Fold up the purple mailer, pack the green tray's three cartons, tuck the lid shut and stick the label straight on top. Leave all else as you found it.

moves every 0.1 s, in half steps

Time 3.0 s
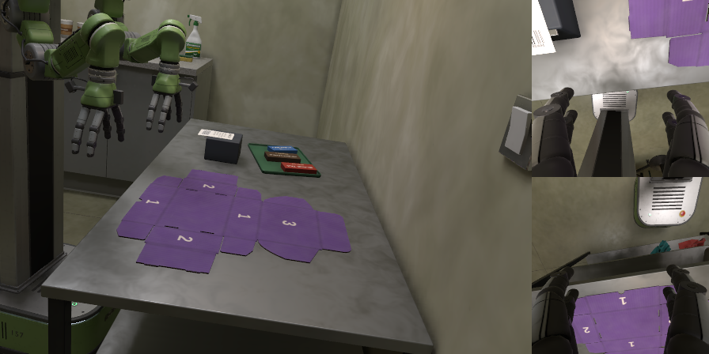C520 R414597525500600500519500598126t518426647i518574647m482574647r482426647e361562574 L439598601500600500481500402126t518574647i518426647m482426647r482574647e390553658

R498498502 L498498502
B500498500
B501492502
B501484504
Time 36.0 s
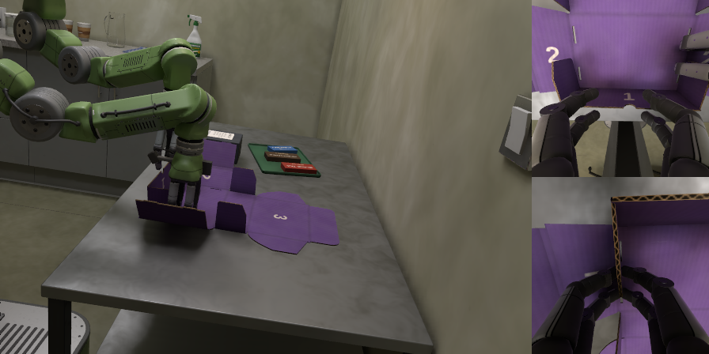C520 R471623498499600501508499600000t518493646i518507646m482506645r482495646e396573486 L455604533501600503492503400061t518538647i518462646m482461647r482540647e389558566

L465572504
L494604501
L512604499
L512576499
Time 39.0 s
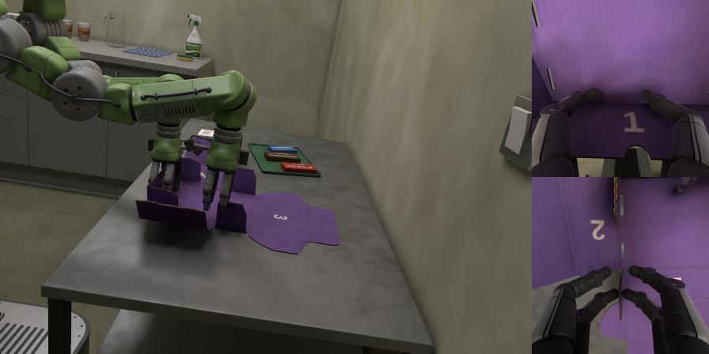C520 R490613496496600500508500600023t518480646i518520647m482508643r482492643e416560487 L455625533502600501492501400059t518538646i518462647m482462647r482538647e386569568

Rm500485492r500515492
Rm500485492r500515492
hold
Lt502507501
hold
Lr500501500
Lt501507501
Lt501508501
hold
R500498500500500498500
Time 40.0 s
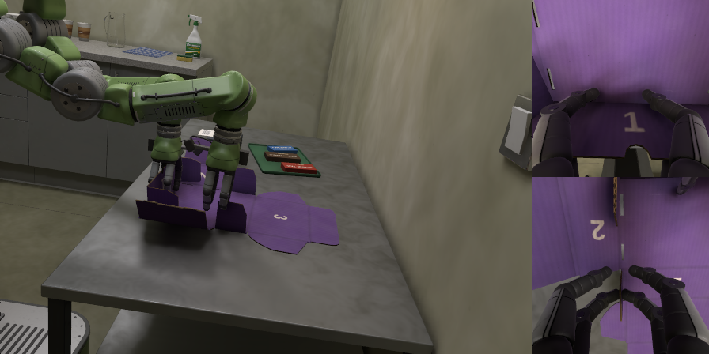C520 R490613496496600500508500600023t518481646i518520647m482507643r482493643e416560487 L455625533502600501492501400059t518538646i518462647m482462647r482539647e386569568

R498500504499500488500 Li500499500
R491500505497500475500
R483500506498500468500 Lr500499500
R479500505498500464500
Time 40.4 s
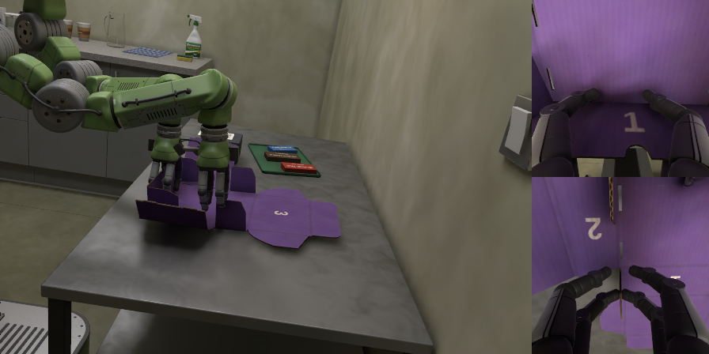C520 R488613497514599499508500600023t518481646i518520647m482507643r482493643e407567487 L455625533502600501492501400060t518538646i518462646m482462647r482539647e386569568

R477504503497500461500
R475506503497500459500 Li500499501
R473508503497500459500
R471508502498500466500 Lt502508502
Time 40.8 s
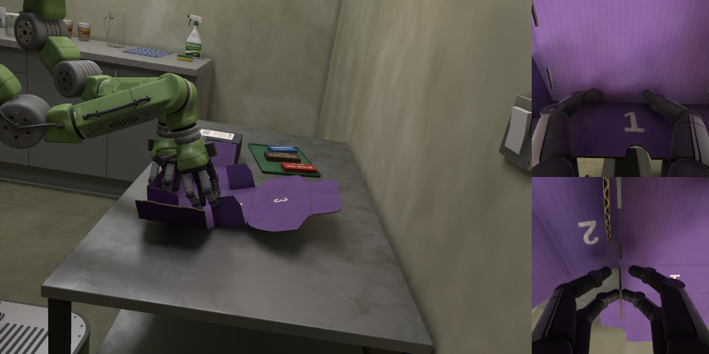C520 R484614497542591497508500600023t518481646i518520647m482507643r482493643e388578486 L455625533502600501492501400060t518538646i518462647m482462647r482538647e386569568

R465510504500500486500
R461512503501500510500
R459518503501500526500 Lt501508501
R457524505502500532500
